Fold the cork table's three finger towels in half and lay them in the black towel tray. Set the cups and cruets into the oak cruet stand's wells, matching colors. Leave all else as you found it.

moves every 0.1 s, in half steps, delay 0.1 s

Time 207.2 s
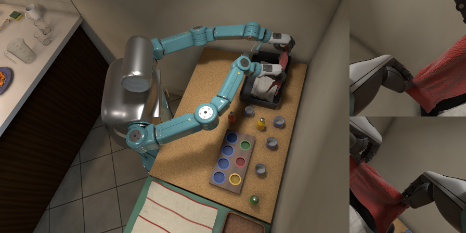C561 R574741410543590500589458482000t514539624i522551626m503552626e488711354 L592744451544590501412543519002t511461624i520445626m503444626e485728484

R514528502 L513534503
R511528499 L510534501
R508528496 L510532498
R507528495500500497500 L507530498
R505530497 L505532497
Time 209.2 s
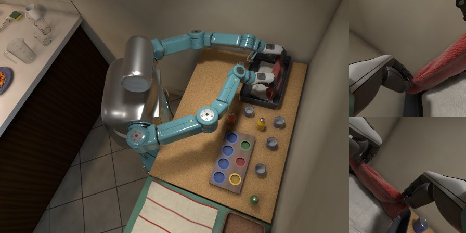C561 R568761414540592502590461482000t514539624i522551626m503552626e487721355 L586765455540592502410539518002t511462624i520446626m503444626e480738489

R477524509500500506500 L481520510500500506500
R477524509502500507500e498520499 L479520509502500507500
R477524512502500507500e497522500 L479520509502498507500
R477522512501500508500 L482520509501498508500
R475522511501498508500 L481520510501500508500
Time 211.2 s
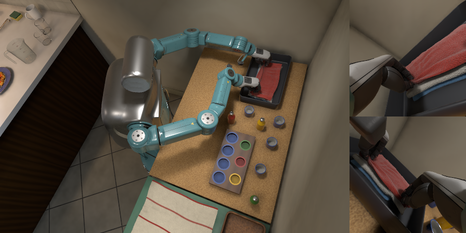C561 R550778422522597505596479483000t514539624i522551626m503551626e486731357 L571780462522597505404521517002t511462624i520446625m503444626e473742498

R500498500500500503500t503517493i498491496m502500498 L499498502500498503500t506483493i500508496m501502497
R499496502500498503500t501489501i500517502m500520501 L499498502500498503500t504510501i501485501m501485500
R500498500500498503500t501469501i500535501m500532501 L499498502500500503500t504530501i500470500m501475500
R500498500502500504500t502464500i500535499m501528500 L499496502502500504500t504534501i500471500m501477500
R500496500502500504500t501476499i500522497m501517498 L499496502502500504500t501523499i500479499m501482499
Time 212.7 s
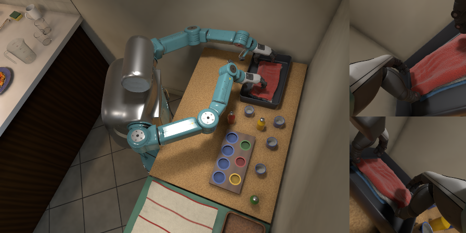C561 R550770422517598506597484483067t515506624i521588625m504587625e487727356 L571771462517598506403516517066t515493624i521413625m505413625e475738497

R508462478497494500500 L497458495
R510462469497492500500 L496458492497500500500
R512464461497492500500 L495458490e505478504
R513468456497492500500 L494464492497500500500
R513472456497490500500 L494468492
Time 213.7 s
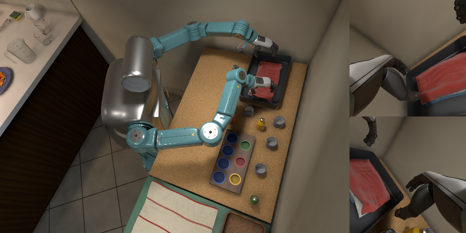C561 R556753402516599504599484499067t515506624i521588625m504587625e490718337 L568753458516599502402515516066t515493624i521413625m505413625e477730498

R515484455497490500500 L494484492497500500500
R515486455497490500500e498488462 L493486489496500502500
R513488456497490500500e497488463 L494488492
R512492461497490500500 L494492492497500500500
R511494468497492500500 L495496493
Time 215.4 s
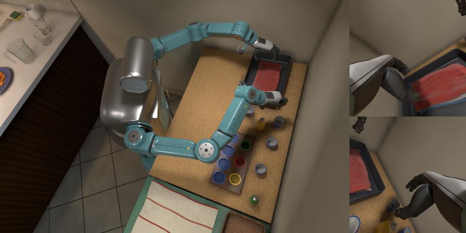C561 R561748377516599501598484508067t515506624i521588625m504588625e484716317 L567748446515599497403516519066t515493624i521413625m505413625e481729494

B495502437
B495502433
B495502432
B495502435
B496502442
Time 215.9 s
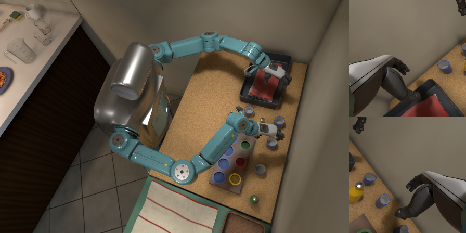C561 R548749337516599497597484484067t515506624i521588625m504588625e459716298 L571749403514599493410516542066t515493624i521413625m505413625e500729470

B497501452
B497501465
B498500480
hold
hold
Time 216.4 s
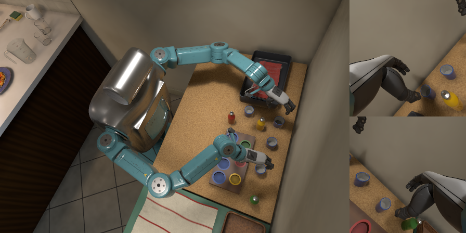C561 R534749312515599495594484468067t515506624i521588625m504588625e440716288 L567749373513599491419516556066t515493624i521413625m505413625e508729451

hold
hold
hold
hold
hold
R503506500502500501500 L503506500502500501500
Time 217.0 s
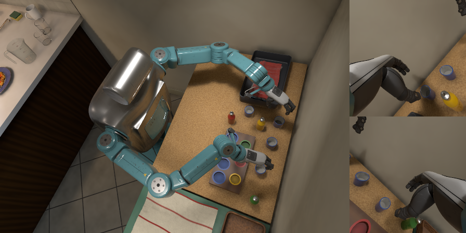C561 R534749313515599495594484469067t515506624i521588625m504588625e440716288 L568749374513599491418516556066t515493624i521413625m505413625e508729452

R507514501502500504500 L507514498503500503500
R513522503500500506500 L513522498503500505500
R516530503502500507500 L515530497505500507500
R519536503504500508500 L515536497505500507500
R520540501504500508500 L517540496505500507500
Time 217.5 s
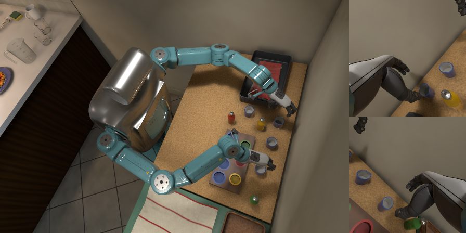C561 R537754313510599497594489468067t515506624i521588625m504588625e442717291 L570754373509599494418510556066t515493624i521413625m505413625e508730449

R519542503502498507500 L517542496505500507500
R514544502502498507500 L515542497503500505500
R512542502500500506500 L510544498503500505500
R510542501500500503500 L508544499
R507544501500500503500 L506544500502500501500
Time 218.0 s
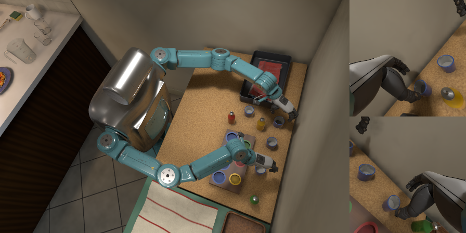C561 R541766314503600499595496469067t515506624i521588625m504588625e446722298 L574766373503600498418503557066t515493624i521413625m505413625e508732443

R504542501 L503542500
R502544501 L503542500
R501542498 L502544501
R500540500 L500540500
R500536500e499510502 L498536499
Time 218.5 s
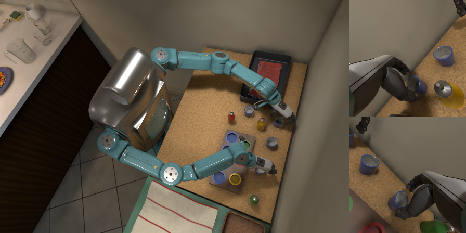C561 R542777314502600499595497469067t515506624i521588625m504588625e447727301 L574778373502600498418503557066t515493624i521413625m505413625e507737442

R500528500 L500526500
R500516500 L500518500
R499508502 L500508500
hold
hold
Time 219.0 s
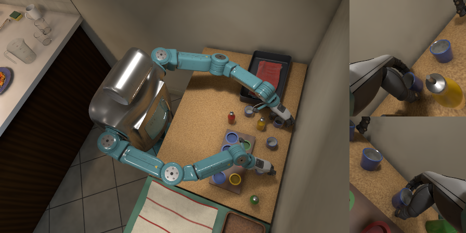C561 R542783314502600499595497469067t515506624i521588625m504588625e447730302 L574783373503600498418503557066t515493624i521413625m505413625e506740442

Rt500503500i500497500m500497500 Lt500497500i500504500m500503500
Rt500505500i500495500m500495500 Lt500495500i500506500m500505500
Rt500505500i500495500m500495500 Li500506500
Rt500505500i500495500m500495500 Lt500495500i500505500m500505500
Rt500504500i500495500m500495500 Lt500496500i500505500m500505500
Rt500504500i500495500m500495500 Lt500496500i500505500m500505500
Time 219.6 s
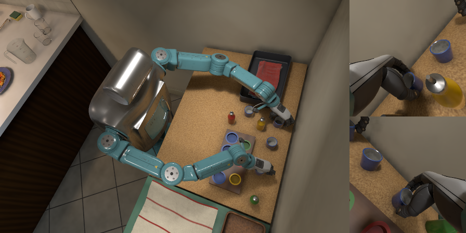C561 R542783314502600499595497469055t515512624i521581625m504581626e447730302 L574783373503600498418503557053t515488624i521420625m505419625e506740442

Rt500504500i500495500m500495500 Lt500496500i500505500m500505500
Rt500504500i500495500m500494500 Lt500496500i500504500m499505500
Rt500504500i500495500m500495500 Lt500496500i500504500m499505500
Rt500499500i500501500m500494500 Lt500501500i500499500m500505500
Rt500502500i500499500m500499500 Lt500496500i500502500m501500500
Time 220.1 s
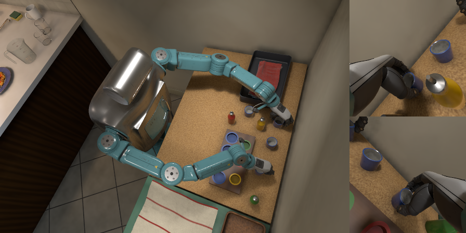C561 R542783314503600499595497469044t515515625i521575626m504574626e447730302 L574783373503600498418503557044t516485625i521425625m504426625e506740442

Rt500508499i500495499m500499499 Lt500490498i500505499m500501499
Rt501514498i500492499m500498499 Lt500485498i500508499m500502499
Rt501514498i499492499m500496499 Lm500504499
Rt501514498i499491499m500494499 Lt501487498i500509499m500506499
Ri499490498
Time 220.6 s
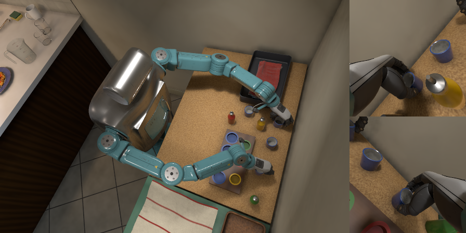C561 R542783314502600499595497469042t515517624i521575625m504573626e447730302 L574783373503600498418503557042t515483624i521425625m504425625e506740442

hold
Rt501514498m500495498
hold
hold
R500496500 L500494500
R500492500 L500486500
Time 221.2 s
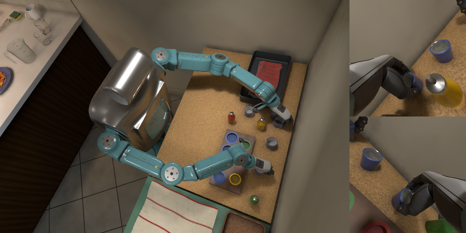C561 R542783314502600499595497469042t515516624i521574625m504572625e447730302 L574783373503600498418503557042t516483624i522426625m504426625e506740442

R500484500 L500478500
R500480500 L500472500
R500476500 L498464499e506478502
R498474499 L497458497
R496472499 L495450496
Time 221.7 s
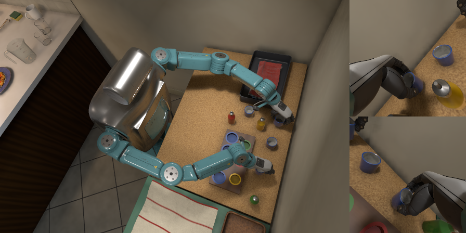C561 R542778314502600499595497469042t515516624i521574625m504572625e447728301 L574777373502600498418503556042t516483624i522426625m504426625e507737443

R491472498 L492446494
R481470497 L488440487
R471470497 L481440479502500501500
R465474494 L478448476
R464480493 L475460474
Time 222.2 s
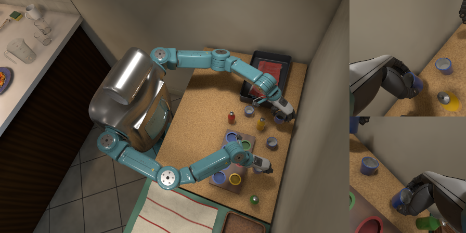C561 R538771313503600499595497469042t515516624i521574625m504572625e444725296 L571762370502600499417503556042t516483624i522426625m504426625e508731441

R463488495t500514498 L468470473
R464494496 L461474469500502500500
R463498495 L450480466500504500500
R463498495502502501500 L443484465500506500500
R463496495 L441488468e501498496
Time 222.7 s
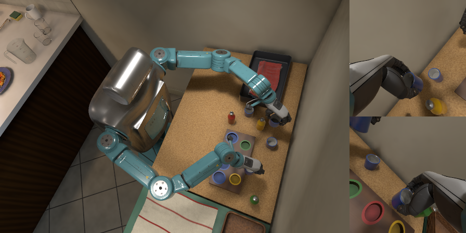C561 R528768312503600499595497469042t515516624i521574625m504572625e438724287 L562753362502600499418503558042t516483624i522426625m504426625e509728438

R463496495e475494471 L441490471499504502500e500498497
R460498495 L443494478499506502500
R460498495500502500500 L442498482500506500500
R460498495 L439506488502504501500
R460498495 L440510491502504501500
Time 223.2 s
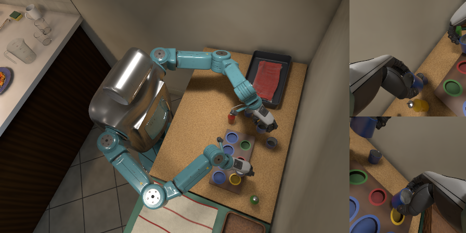C561 R517767310503600499594497467042t515516624i521574625m504572625e431724279 L546751355502600498421503561042t516483624i522426625m504426625e508729437

R458500494499502502500 L437512494500506500500
R458500494 L436514498500506500500
R460500495502502501500 L436518501
R461500496 L441520502500504500500
R460502495500502500500 L446524505
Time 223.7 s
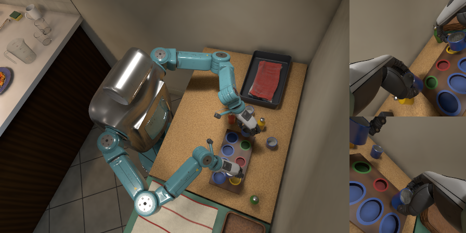C561 R506767309503600499594497466042t515516624i521574625m504572625e423725273 L528755354502600498424503564042t516483624i522426625m504426625e508734439

R458504494 L451526508500504503500e497514513
R458508494500502500500 L455534509
R463512495502502501500e473498485 L459540508500502500500i498509498m501505498
R473514495 L471542507500502500500
R481514497 L483540504
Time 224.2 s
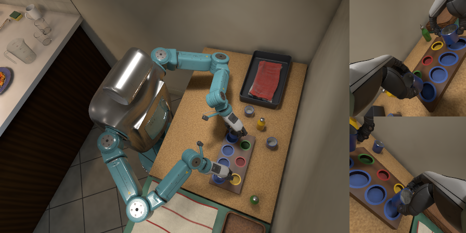C561 R495769307503600499593497464042t515516624i521574625m504572625e415725268 L515763355502600498426503567042t516483624i521426625m504426625e506739442

R490514499 L493534502
R498514499 L500528500
R500512500 L502522501
R500510500 L500516500
R500506500 L500508500
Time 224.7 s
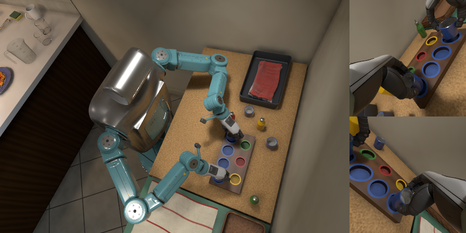C561 R493772307503600499593497464042t515516624i521574625m504572625e413727268 L513772356502600498426503567042t516483624i520426625m504426625e504744444

hold
hold
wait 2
R500502500 L500502500
R502506501 L502506501
R502510501 L502510501
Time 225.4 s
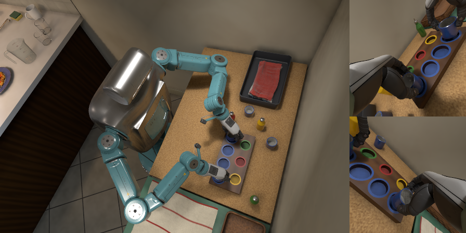C561 R493773307502600499593497464042t515516624i521574625m504572625e413727268 L513774356502600498426503567042t516483624i520426625m504426625e504745444

R500514500 L502514501
R500516500 L500516500
R501514498 L500516500
R500512500 L500514500
R500512500 L500512500
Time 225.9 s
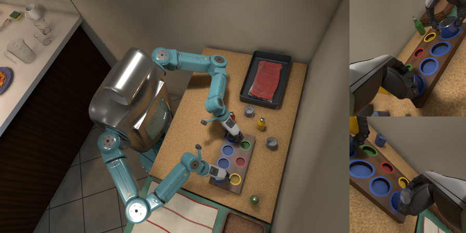C561 R493777307502600499593498464042t515516624i521574625m504572625e413729268 L513777356502600498426503567042t516483624i520426625m504426625e503746445

R500510500 L500508500
R500508500 L500506500
R500506500 L500506500
R500504500
L500502500t500486498i500508499m501504500
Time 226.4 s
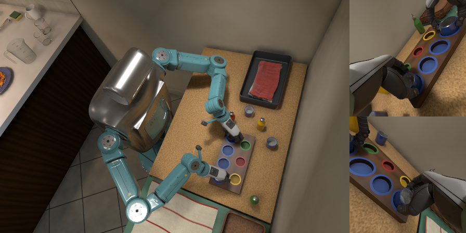C561 R493780307502600499593498464042t515516624i521574625m504573625e412731268 L514780356502600498426503567042t516483624i520426625m504426625e503748445

hold
hold
hold
Rt500507499i500496499m501498499 Lt500493499i500504499m500503499
Rt501500500i500499500m500499500 Lt501500500i499500500m500501500
Rt500499500i500501500m500501500 Lt500501500i500499500m500499500
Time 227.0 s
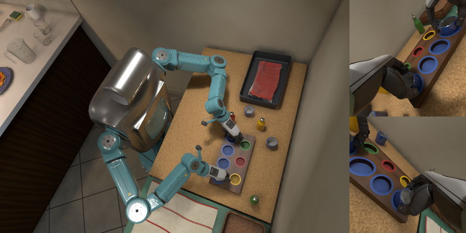C561 R493780307502600499593498464042t515516624i521574625m504573625e412731268 L514780356502600498426503567043t515483624i521426625m505425626e503748445

Rt500499500i500502500m500502500 Lt500501500i500498500m500498500
Rt500498500i500502500m500502500 Lt500502500i500498500m500497500
Rt500497500i500503500m500503500 Lt500502500i500497500m500497500
Rt500493500i500508500m500510500 Lt500508500i500491500m500492500
Ri500509500m500511500 Lt500508500i500490500m500490500
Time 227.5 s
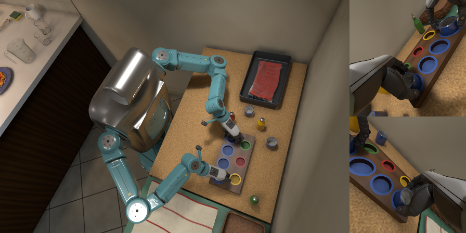C561 R493780307502600499593498464050t515512624i521578625m504576625e412731268 L514780356502600498426503567050t515487624i521422626m504422626e503748445

hold
hold
hold
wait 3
R500494500 L500492500
R500488500 L500484500
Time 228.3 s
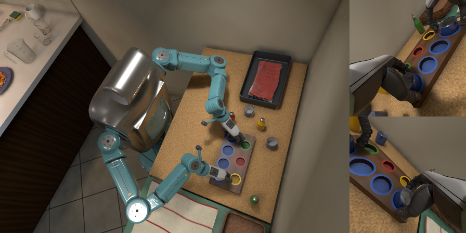C561 R493780307502600499593498464064t515507624i521586625m504586625e412731268 L514780356502600498426503567066t515494624i521413626m504412626e503748445

R500482500 L498476499
R500476500 L500468500
R500470500 L503460503e511474496
R498466499 L507456504
R498462493 L521452512500496500500
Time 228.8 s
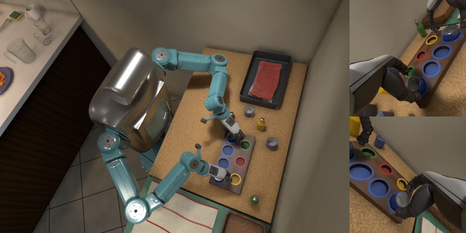C561 R493773307503600499593497464064t515507624i521586625m504586625e413729268 L514771357502600498426503567066t515494624i521413626m504412626e504744444

R499462486e495476496 L533452523500494500500
R499464476e490476494 L539460531500492500500
R499466467e482478490 L541468535500492500500
R498468462 L541478538500494500500
R498470462 L542482540500494500500
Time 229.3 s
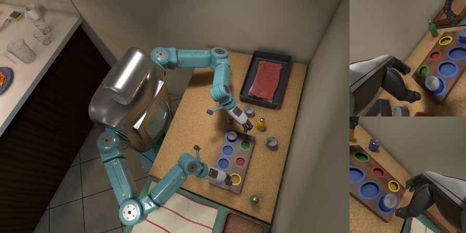C561 R493763301503600499593497464064t515507624i521586625m504586625e410723266 L523760364502600498422503563066t515494624i521413626m504412626e506737449

R501474462 L542486546
R504478464 L541490548500496500500
R506480465498502499500 L536496551500494500500
R505480463 L531502553
R507480461 L527512554501496498500
